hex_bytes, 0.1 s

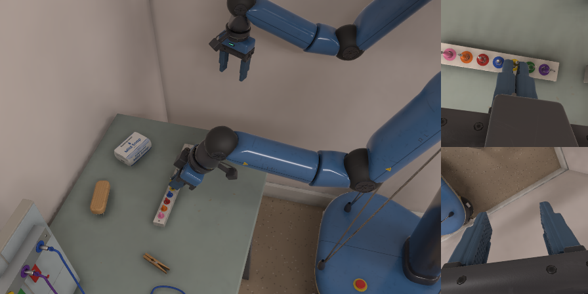R 21 835 1037, -9 100 -2, -82 -6 57, 60. L -132 905 678, -53 83 15, 26 0 96, 6. Camera 955, -2 75 66, 100 2 0

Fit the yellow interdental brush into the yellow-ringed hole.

8008008008008008005C97E380081D800800800EF1
